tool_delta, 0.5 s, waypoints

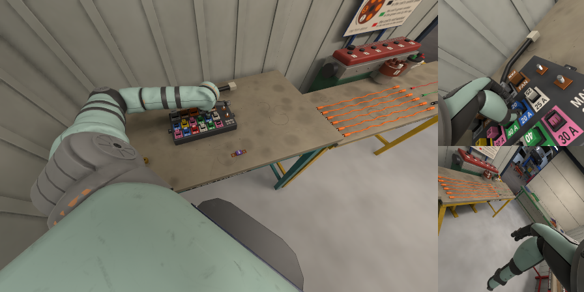R 580 198 -67, 0 100 0, 87 0 50, 81, tips 13 -10 103, 18 89 104, 3 90 105. L -70 492 497, 0 100 0, 30 0 -95, 5, tips 13 -27 104, 13 -52 105, 6 -37 62. Base. Camera 556, -3 84 54, 100 3 0

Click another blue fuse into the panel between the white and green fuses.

R500501500499500500500 L500500501500500502495t502479492i504522491m500500497 B500500500
